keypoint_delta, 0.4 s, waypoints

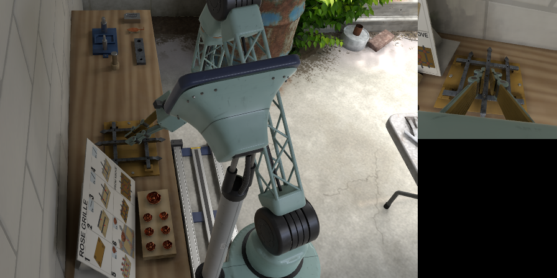R -142 1378 1114, -70 70 -12, -17 0 99, 13. Base. Camera 2185, 9 77 63, 99 -11 0

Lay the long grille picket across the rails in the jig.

R499502500499499513503499488 B500500500
